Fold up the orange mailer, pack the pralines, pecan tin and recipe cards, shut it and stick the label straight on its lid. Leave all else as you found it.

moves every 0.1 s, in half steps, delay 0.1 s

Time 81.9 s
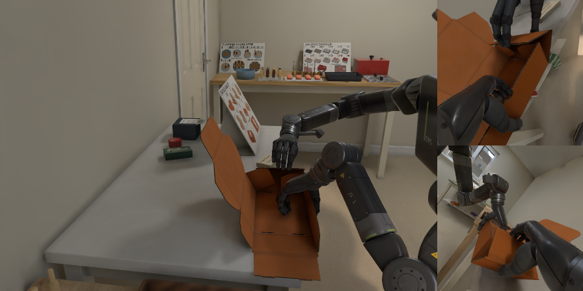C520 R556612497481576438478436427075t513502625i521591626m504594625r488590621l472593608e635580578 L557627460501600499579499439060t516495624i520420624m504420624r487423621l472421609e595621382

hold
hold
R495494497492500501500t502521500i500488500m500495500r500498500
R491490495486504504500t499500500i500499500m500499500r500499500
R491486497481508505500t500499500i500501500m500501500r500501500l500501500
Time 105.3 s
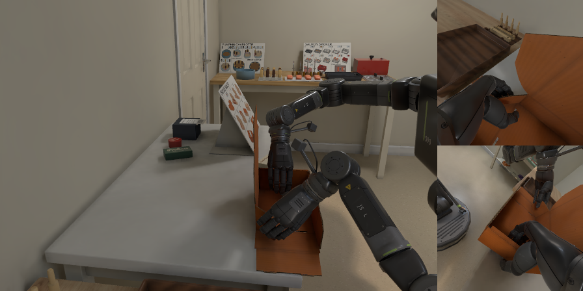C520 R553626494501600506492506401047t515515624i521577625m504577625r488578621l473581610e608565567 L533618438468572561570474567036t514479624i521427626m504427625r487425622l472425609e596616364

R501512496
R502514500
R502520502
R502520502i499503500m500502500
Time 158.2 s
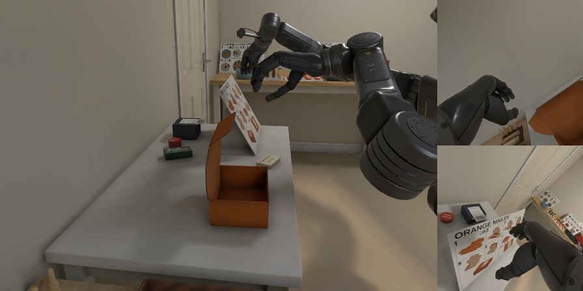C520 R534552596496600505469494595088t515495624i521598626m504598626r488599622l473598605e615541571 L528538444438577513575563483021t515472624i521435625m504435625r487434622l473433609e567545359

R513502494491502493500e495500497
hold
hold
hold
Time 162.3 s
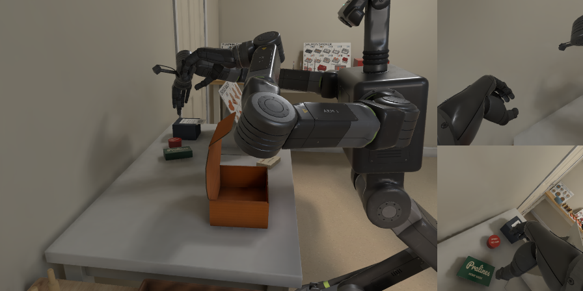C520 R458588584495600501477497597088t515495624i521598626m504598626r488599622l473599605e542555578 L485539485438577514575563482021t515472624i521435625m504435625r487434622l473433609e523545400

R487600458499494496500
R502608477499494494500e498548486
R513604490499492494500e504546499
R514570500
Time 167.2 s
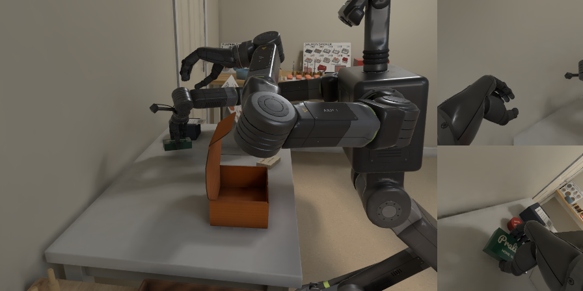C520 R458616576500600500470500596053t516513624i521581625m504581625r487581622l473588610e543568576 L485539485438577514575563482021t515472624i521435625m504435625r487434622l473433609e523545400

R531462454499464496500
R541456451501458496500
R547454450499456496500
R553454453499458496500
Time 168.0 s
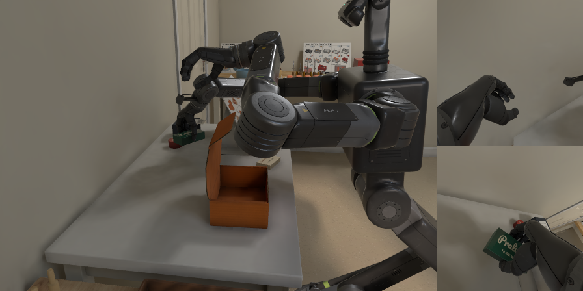C520 R475602559504600501427502568053t515513624i521581625m504581625r487581622l473588610e552564593 L485539485438577514575563482021t515472624i521435625m504435625r487434622l473433609e523545400

R589460459499458494500e536482545
R597460458497458496500
R602462457497458496500
R606468455497460496500
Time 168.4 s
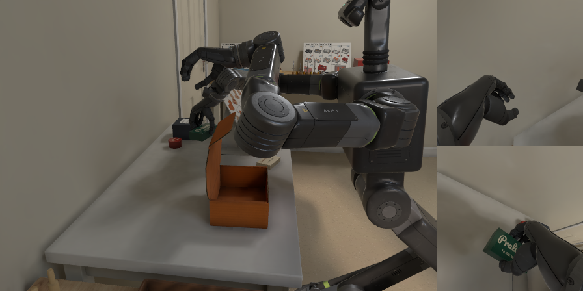C520 R492595551506600502411504546053t515513624i521581625m504581625r487581622l473588610e559561601 L485539485438577514575563482021t515472624i521435625m504435625r487434622l473433609e523545400

R607474448499462496500
R606480442499466496500
R600486431497468496500e500488500
R591494421497474496500e484472490
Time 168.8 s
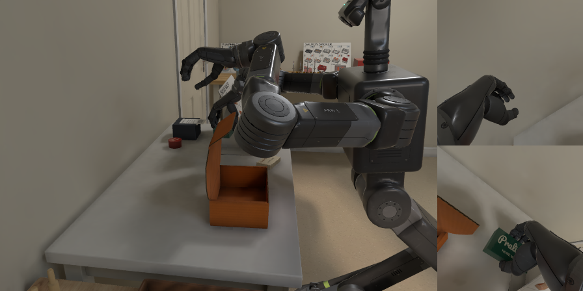C520 R512590541507600503403506523053t515513624i521581625m504581625r487581622l473588610e563561604 L485539485438577514575563482021t515472624i521435625m504435625r487434622l473433609e523545400

R578500406498476498500e465464469
R562506395498480498500e445464448
R543510388496484499500e436468427
R526516382496488501500e431462412
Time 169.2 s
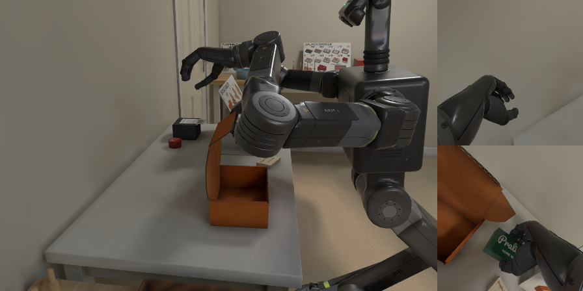C520 R526591523507600503400506508053t515513624i521581625m504581625r487581622l473588610e554554595 L485539485438577514575563482021t515472624i521435625m504435625r487434622l473433609e523545400

R511518381496490501500e433474401
R499518381498494502500t498521496r501496499e436488393
R489520382498498502500e445496383
R481520383497500505500e457480383
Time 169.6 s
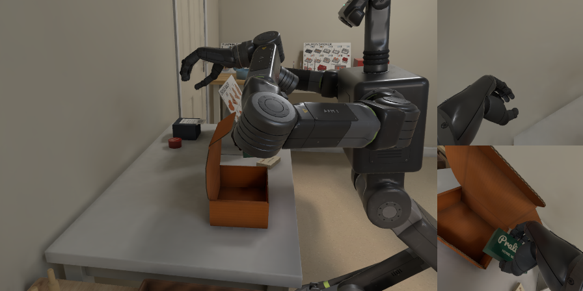C520 R527595500506600502400506502053t515513624i521581625m504581625r488581622l473588610e541550575 L485539485438577514575563482021t515472624i521435625m504435625r487434622l473433609e523545400

R478520386497504505500e466482388
R471518385497508507500e473490381
R468518388497512507500t501521497i500490499r500497500
R464518388499514508500
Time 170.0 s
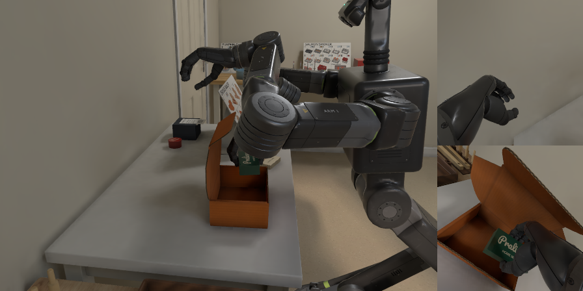C520 R522600478503600501400503505053t514513624i521581625m504581625r488581622l473588610e535548552 L485539485438577514575563482021t515472624i521435625m504435625r487434622l473433609e523545400

R470516414499512506500
R484508452499508504500
hold
hold
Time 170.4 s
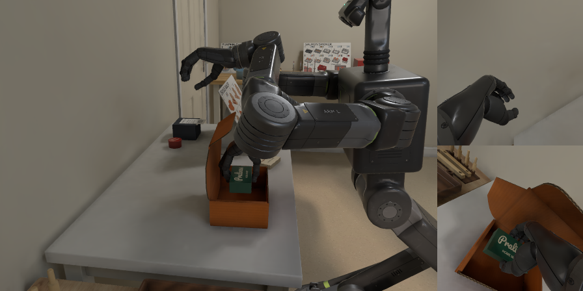C520 R516603463500600500401500512053t514513624i521581625m504581625r488581622l473588610e535550539 L485539484438577514575563482021t515472624i521435625m504435625r487434622l473433609e523545400

hold
hold
hold
R500522500
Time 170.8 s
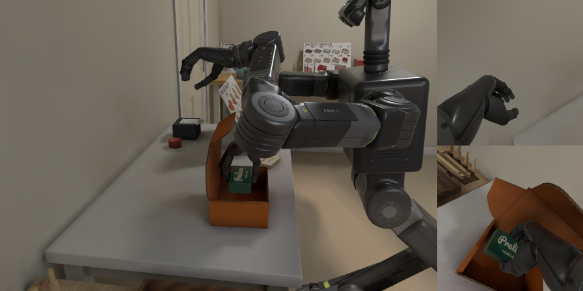C520 R516603464500600500401500512053t514513624i521581625m504581625r488581622l473588610e535550540 L485539485438577514575563482021t515472624i521435625m504435625r487434622l473433609e523545400

R500546502
R502564502t502521497m500492499e500554498
R502562502e502564500 L503498504
R502564502e506578499
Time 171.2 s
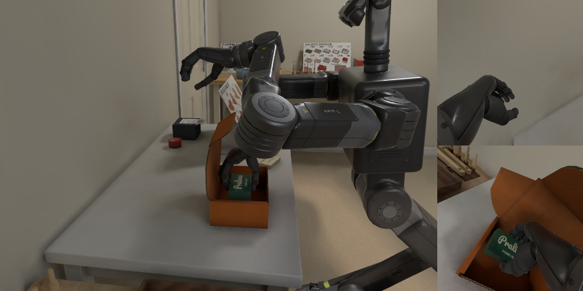C520 R516611463500600500401500512053t515513624i521581625m504581625r488581622l473588610e535559539 L485539484438577514575563482021t515472624i521435625m504435625r487434622l473433609e523545400

R502560502e510582500
R502546502e510570500
R502530502e508548501
R500516502
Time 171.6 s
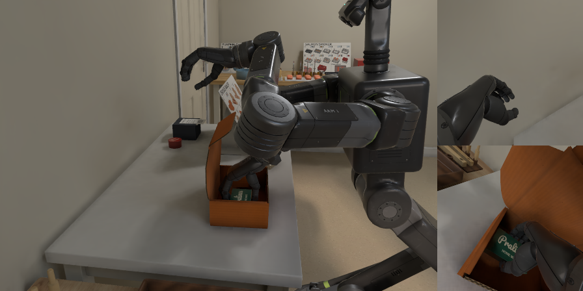C520 R516622463500600500401500512053t516513624i521581625m504581625r488581622l473588610e536572540 L485539485438577514575563482021t515472624i521435625m504435625r487434622l473433609e523545400

R502514502
hold
R502502502
hold
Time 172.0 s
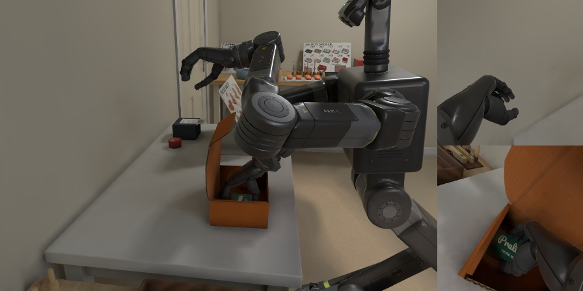C520 R516625463500600500401500512053t516513624i521581625m504581625r488581622l473588610e537574540 L485539485438577514575563482021t515472624i521435625m504435625r487434622l473433609e523545400

hold
hold
hold
L505498503
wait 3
R502498502t500516498i500492500m500495499
Rt500505500i500497500m500498500r500499500
Rt500499500i500501500m500501500r500501500
Rt500499500i500501500m500501500r500502500
Rt500499500i500502500m500502500r500503500l500502499
Rt500498500i500502500m500502500r500503500l500503499
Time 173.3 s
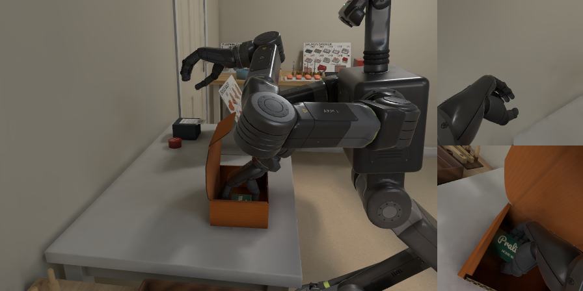C520 R516625463500600500401500512057t516511625i521583626m504583625r488583622l473588610e537574540 L485539485438577514575563482021t515472624i521435625m504435625r487434622l473433609e523545400

Rt500494500i500506500m500506500r500505500l500507498
Rt500489500i500510500m500511500r500510500l499510496
Ri500509500r500509500
Rl499507497
Rl499504498
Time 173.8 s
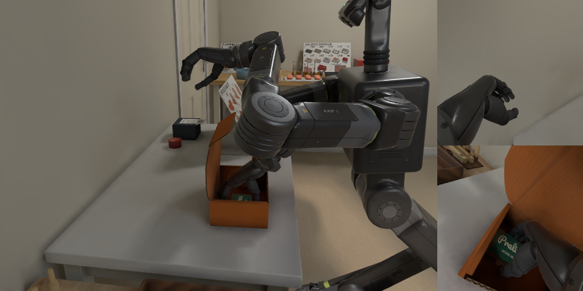C520 R516625464500600500401500512077t516501625i521593626m504593625r488593622l473595607e537574540 L485539485438577514575563482021t515472624i521435625m504435625r487434622l473433609e523545400

Rt499500500r500501500l499502499
Rl500499501
R502496502l500497501
R502494502
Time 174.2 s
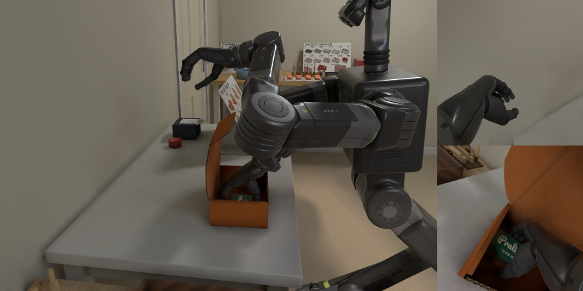C520 R516625463500600500401500512079t515500625i521593626m504594625r488594622l472598606e537574540 L485539485438577514575563482021t515472624i521435625m504435625r487434622l473433609e523545400

R502482502
R502466502
R502444502
R502430500e493462497
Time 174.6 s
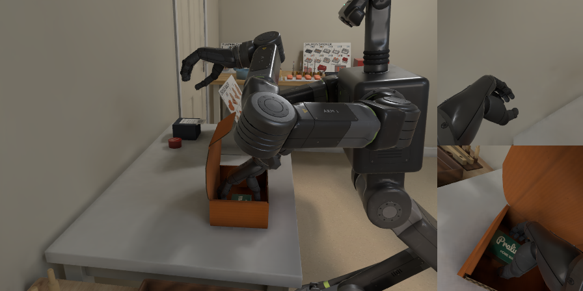C520 R516621464500600500401500512079t515500625i521593626m504594625r488594622l473592608e536571540 L485539485438577514575563482021t515472624i521435625m504435625r487434622l473433609e523545400

R502418500e491434493
R502418500e490416500
R502444502e494436499 L502498502
hold
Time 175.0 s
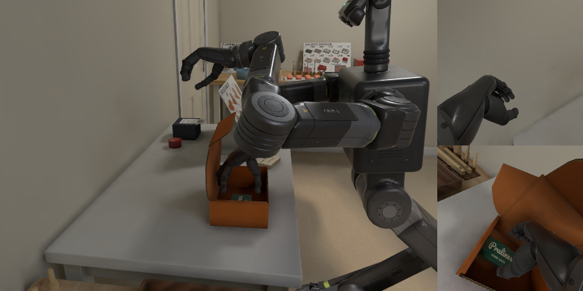C520 R516607463500600500401500512079t515500625i521593626m504594625r488594622l473591608e534558540 L485539485438577514575563482021t515472624i521435625m504435625r487434622l473433609e523545400

hold
hold
R502498502
hold
R514494522500496498500 L506510487500502498500t500506500i500494500m500494500r500494500l500494500
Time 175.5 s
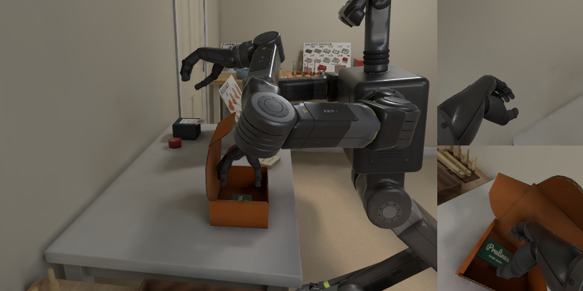C520 R516606463500600500401500512079t515500625i521593626m504594625r488594622l473591608e534558540 L485539485438577514575563482021t515472624i521435625m504435625r487434622l473433609e523545400

R536488557499488494500e500470565 L508536460497506496500t500511500i500488500m500489500r500489500l500489500
R553480589499480492500e504460601 L507552432495508495500t500516500i500484500m500484500r500485500l500484500
R557470602499478492500e512462614 L505552416495508493500t500518500i500482500m500483500r500483500l500483500
R555462605500480490500e519478618 L497542407494506489500t500518500i500482500m500482500r500483500l500487499
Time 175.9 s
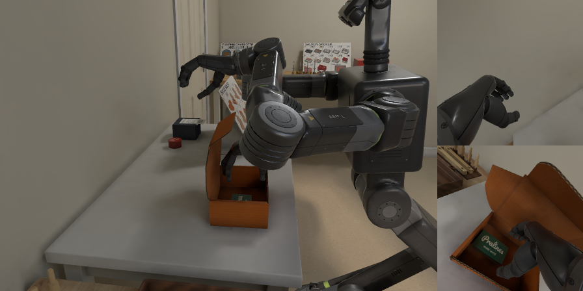C520 R523603474503600499400503503079t515500625i521594626m504594625r488594622l473591608e535553555 L486546476440579514576561478047t515484625i521422625m504422625r487422622l473419609e530551387

R545450602501482492500e528476613 L489532407495506485500t500518500i500482500m500482500r500483500l500488497
R538440599501484492500 L477522406495504481500r500487500
R529432595501486494500 L467514408493504479500
R523424592501488494500 L468508426493502483500l500498499
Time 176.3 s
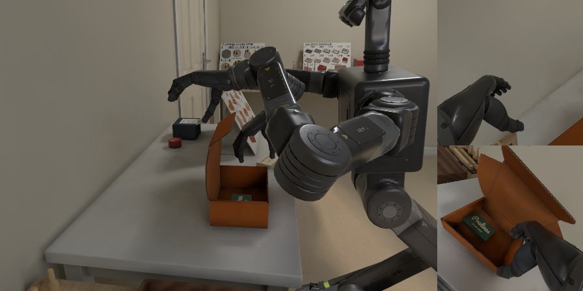C520 R531594493508600500401508492079t515500625i521594626m504594625r488594622l473591608e542548577 L483552458450585513581552473087t515504625i521402626m504402625r487402622l473405607e543554371

R514418587499490496500 L481502460496502490500l500498500
R505408584 Ll500499500
R499404579500496498500 L503496504500500500500
R491402572 Ll500498499
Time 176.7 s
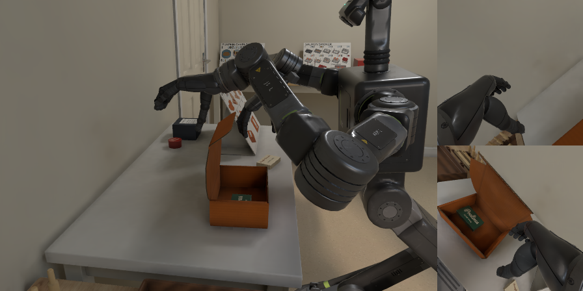C520 R534578509510599500401510486079t515500625i521594626m504594625r488594622l473591608e553542593 L479553450455589512584546471088t515505625i521401626m504401625r487401622l472402606e546554369

R484398563500498500500
R474398555500500502500e537458528
R465396548501502504500
R450402532501504504500
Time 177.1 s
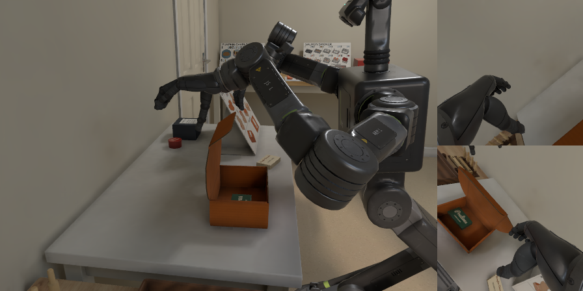C520 R530559521510600500402510486079t515500625i521594626m504594625r488594622l473591608e560534599 L479553450455589512584546471088t515505625i521401626m504401625r487401622l473403606e546554369

R433414513501506506500
R421444484501510508500
R416482459501512508500
R423520437500514510500
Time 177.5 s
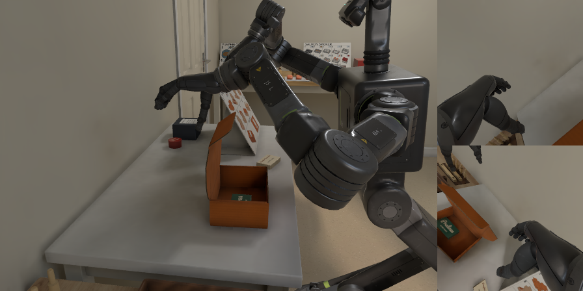C520 R516545522506600500401506490079t515500625i521594626m504594625r488594622l473591608e556529592 L479553450455589512584546471088t515505625i521401626m504401625r487401622l473403606e546554369

R433550426500514512500
R454552439500512512500
R478534465501508506500
hold
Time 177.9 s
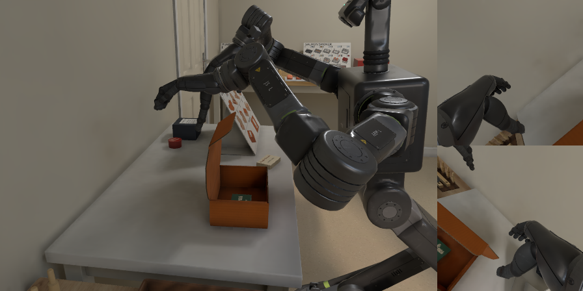C520 R504553510501600500400501498079t515500625i521594626m504594625r488594622l473591608e549531583 L479553450455589512584546471088t515505625i521401626m504401625r487401622l473403606e546554369

hold
hold
hold
hold
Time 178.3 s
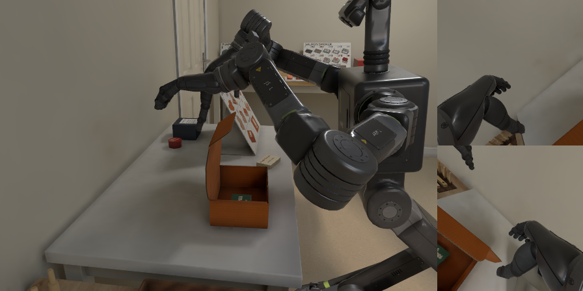C520 R504553510500600500400500500079t515500625i521594626m504594625r488594622l473591608e549531582 L479553450455589512584546471088t515505625i521401626m504401625r487401622l473403606e546554369

L502500500
R502500502 L502500500
hold
hold
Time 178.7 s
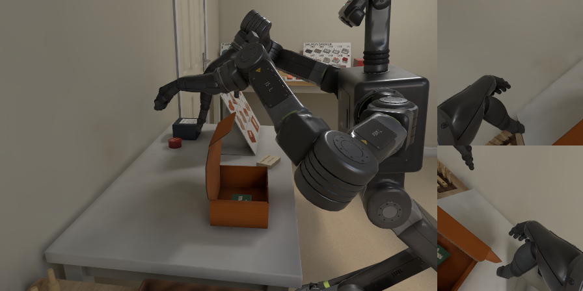C520 R504554510500600500400500499079t515500625i521594626m504594625r488594622l473591608e549531582 L479554450455589512584546471088t515505625i521401626m504401625r487401622l473403606e546554369

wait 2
B500495499
L502496502 B501485496
B502473493
B503462490
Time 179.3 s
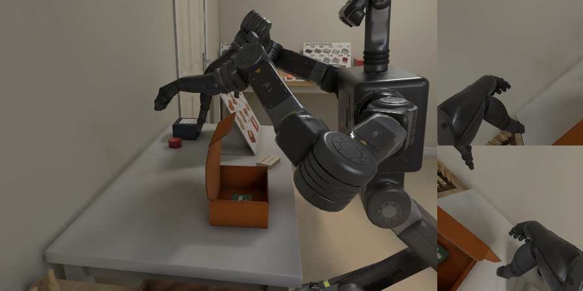C520 R504554513500600501400500500079t515500625i521594626m504594625r488594622l473591608e550531589 L479554453455589513584546471088t515505625i521401626m504401625r487401622l473403606e545554375

B504453487
B505444485
B505439484
B505433483
